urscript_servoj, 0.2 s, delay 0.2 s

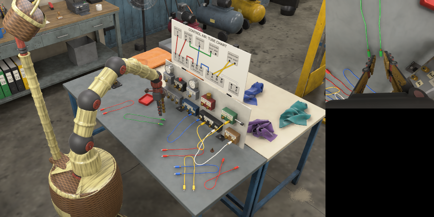R joints -3 26 30 74 -9 48 78, 694 9 77, 3 -12 -99, 93 37 -1, 26. Torso joints 169. Base. Camera -584 -1046 1394, 61 50 -61, 62 -78 -2
servoj([-0.0600, 0.4569, 0.5200, 1.2948, -0.1549, 0.8449, 1.3541])
rq_move(204)
set_torso([0.169])
set_base([0.000, 0.000, 0.0000])

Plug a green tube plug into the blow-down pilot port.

servoj([-0.0643, 0.4958, 0.5426, 1.2852, -0.1420, 0.7872, 1.3711])
set_base([0.000, 0.000, 0.0002])
